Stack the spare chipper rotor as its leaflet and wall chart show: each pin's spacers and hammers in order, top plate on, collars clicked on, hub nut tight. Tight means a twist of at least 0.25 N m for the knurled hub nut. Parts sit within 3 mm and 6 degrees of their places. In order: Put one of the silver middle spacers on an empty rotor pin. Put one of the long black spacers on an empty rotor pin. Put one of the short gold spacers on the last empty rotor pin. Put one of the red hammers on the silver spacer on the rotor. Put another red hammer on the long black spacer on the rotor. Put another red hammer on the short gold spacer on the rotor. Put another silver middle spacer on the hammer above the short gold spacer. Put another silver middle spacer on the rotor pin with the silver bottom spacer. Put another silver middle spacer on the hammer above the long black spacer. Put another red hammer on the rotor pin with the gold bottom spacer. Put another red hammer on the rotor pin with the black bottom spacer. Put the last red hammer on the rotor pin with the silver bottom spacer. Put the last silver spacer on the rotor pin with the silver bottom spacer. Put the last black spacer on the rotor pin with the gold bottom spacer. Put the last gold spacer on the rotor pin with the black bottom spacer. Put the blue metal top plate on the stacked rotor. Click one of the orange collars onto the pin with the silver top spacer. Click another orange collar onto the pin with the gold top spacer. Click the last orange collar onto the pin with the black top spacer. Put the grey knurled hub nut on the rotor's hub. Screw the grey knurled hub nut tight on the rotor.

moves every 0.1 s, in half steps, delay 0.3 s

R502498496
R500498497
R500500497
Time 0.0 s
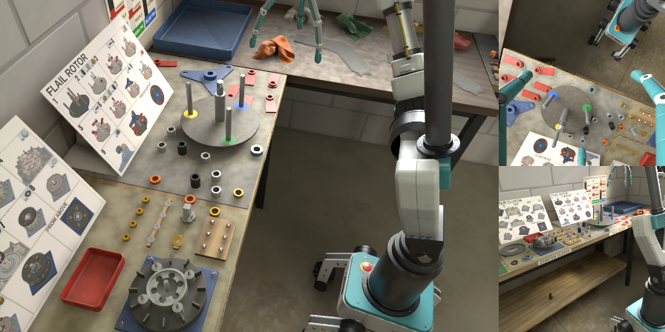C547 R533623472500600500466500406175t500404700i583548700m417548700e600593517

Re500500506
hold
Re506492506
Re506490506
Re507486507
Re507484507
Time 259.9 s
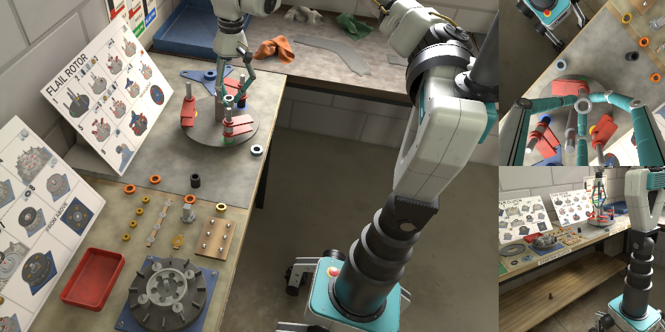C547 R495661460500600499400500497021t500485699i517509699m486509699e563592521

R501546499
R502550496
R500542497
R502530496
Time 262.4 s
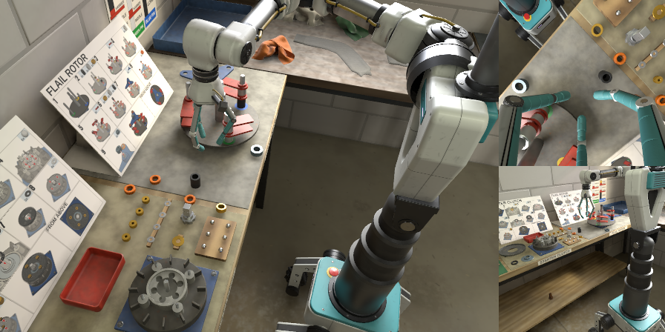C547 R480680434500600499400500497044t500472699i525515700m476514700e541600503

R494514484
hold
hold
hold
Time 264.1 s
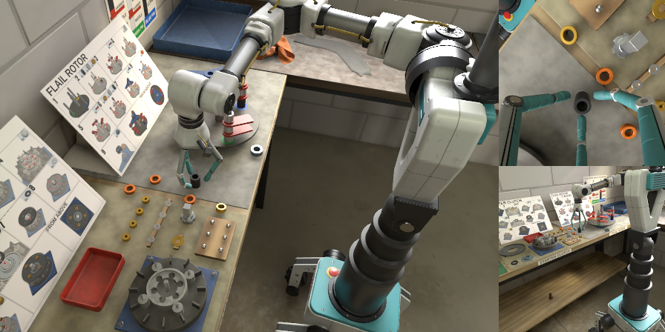C547 R474701422500600500400500497044t500472699i525515700m476514700e532612492

Rt500505500i495497500m504498500
Rt500506500i495497500m504497500
Rt500506500i495497500m504497500
Rt500505500i495497500m504498500
Rt500506500i495497500m504498500
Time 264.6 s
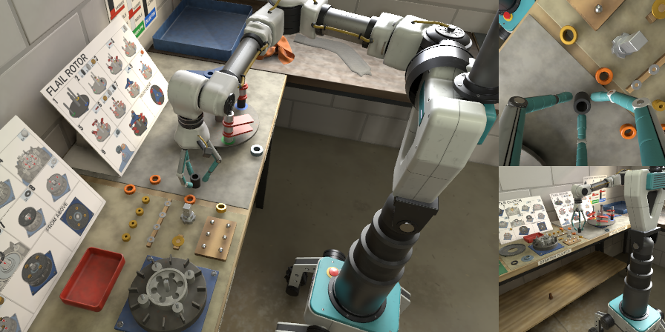C547 R474701422500600500400500497034t500476700i520512700m480512699e532612492

Rt500502499i498499499m501499499
Rt500508497i491494496m509495497
Rt500513495i483489493m517491494
Rt500517494i478487491m522488492
hold
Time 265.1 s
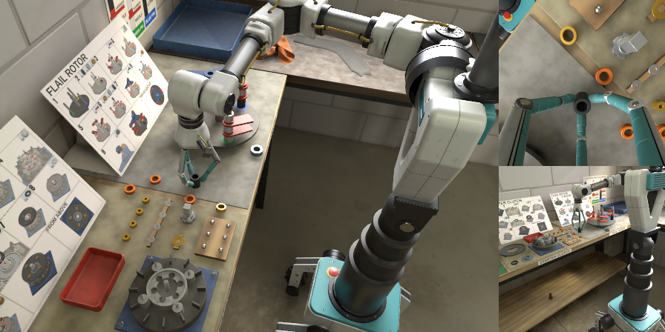C547 R474701422500600500400500497024t500482700i516509700m483509700e532612492

Rm520489492
Rt500515495
R503494497
R503488497
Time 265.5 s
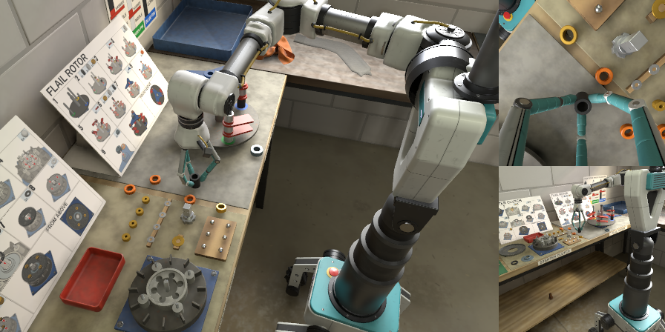C547 R474701422500600500400500497021t500484699i515509700m485508699e532612492

R500470503
R498450513
R495430537e516460524
R490414570
R486408601i478486490m521490492
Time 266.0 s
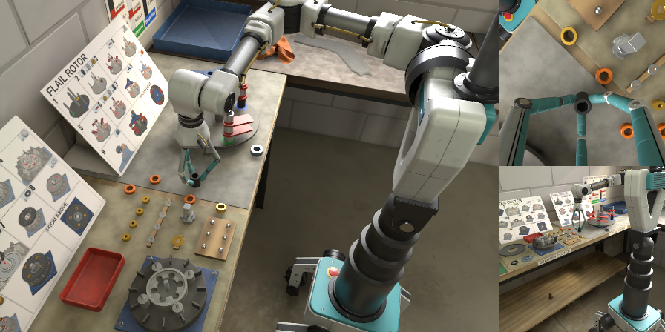C547 R474699422500600500400500497021t500484699i515509700m485508699e532611492

R482410624
R481416632
R481418635e549464552
R481418635
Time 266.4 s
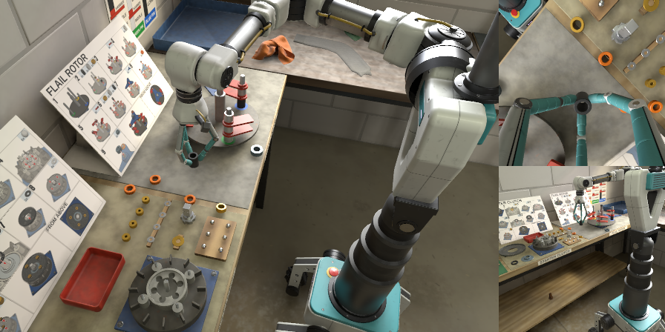C547 R472686432500600500400500497021t500484699i515509700m485509699e536604498

R481418635501500499500
R480418633
R478422635
R483438622e523480517
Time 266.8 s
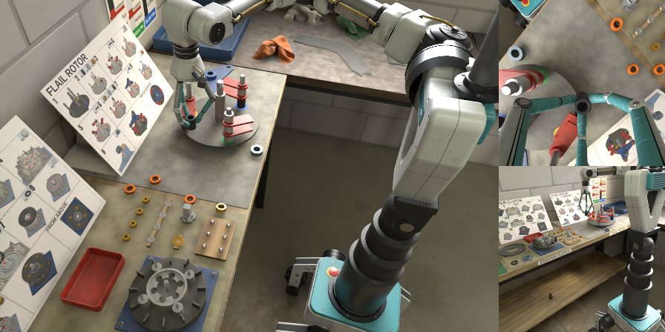C547 R468672456500600499400500497021t500484699i515509699m485509699e545598508

R486462601i478487491e515486511
R492482569
R495494534
R499496511
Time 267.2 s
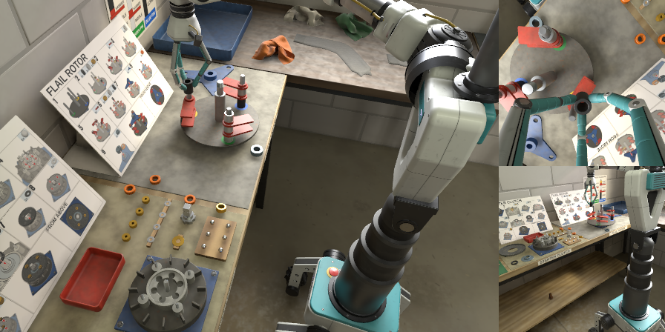C547 R465660479500600499400500497021t500484699i515509699m485509699e550594512

hold
hold
hold
R503508497500500503500
